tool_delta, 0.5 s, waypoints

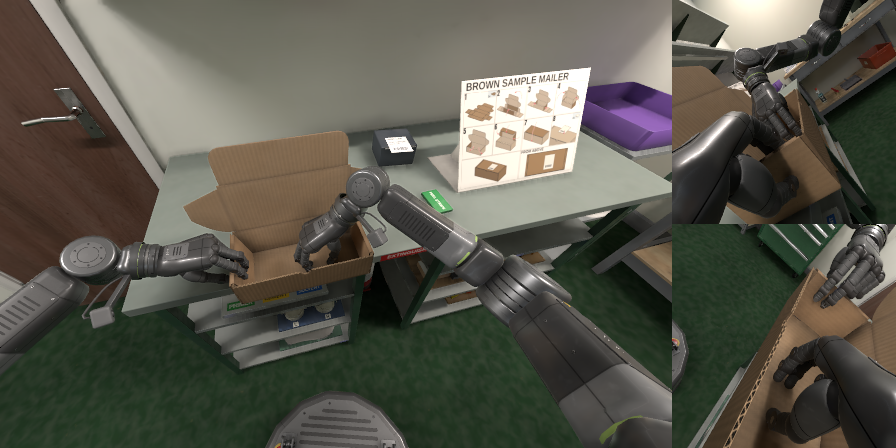R -37 501 322, 0 100 0, -96 0 -27, 29, tips 15 25 124, 24 69 125, 6 70 125, -10 40 66, -21 39 60. L -208 464 268, 52 84 14, -81 54 -23, 13, tips 16 -34 122, 23 -62 127, 6 -63 126, -10 -43 57, -22 -42 51. Base. Head 3 45. Camera 1359, 0 75 66, 100 0 0

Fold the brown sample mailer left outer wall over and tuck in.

R501498508500500500506t499495501i499500499m500500500r500500500l500500500 L498500497501499500507t500503500i500496499m499497500r500500501l501500501 B500500500
